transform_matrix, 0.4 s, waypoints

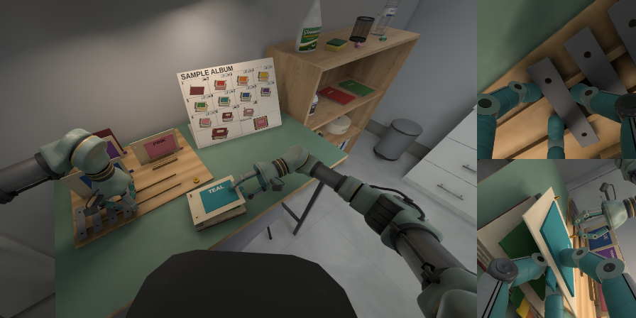R 441 40 57, -41 88 -22, 70 46 55, 2, tips 0 -8 147, 9 6 147, -7 1 146. L 395 374 25, 0 0 -100, -50 86 0, 34, tips 0 25 147, 22 -13 147, -21 -13 147. Base. Camera 106 6 558, 68 4 -73, 5 -100 0
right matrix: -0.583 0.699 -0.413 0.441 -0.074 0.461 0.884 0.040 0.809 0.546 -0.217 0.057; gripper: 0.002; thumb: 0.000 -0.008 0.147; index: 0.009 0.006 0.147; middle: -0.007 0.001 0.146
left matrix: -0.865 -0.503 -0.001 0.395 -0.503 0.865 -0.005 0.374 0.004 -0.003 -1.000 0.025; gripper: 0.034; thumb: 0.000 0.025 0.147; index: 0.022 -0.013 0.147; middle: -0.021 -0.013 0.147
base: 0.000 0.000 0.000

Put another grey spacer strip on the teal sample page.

right matrix: -0.622 0.672 -0.401 0.441 0.012 0.520 0.854 0.040 0.783 0.526 -0.332 0.047; gripper: 0.000; thumb: 0.000 -0.007 0.146; index: 0.007 0.003 0.145; middle: -0.005 0.001 0.145
left matrix: -0.870 -0.493 -0.009 0.395 -0.493 0.870 -0.001 0.375 0.008 0.003 -1.000 0.025; gripper: 0.025; thumb: 0.000 0.019 0.145; index: 0.017 -0.010 0.145; middle: -0.016 -0.009 0.145
base: 0.000 0.000 -0.001
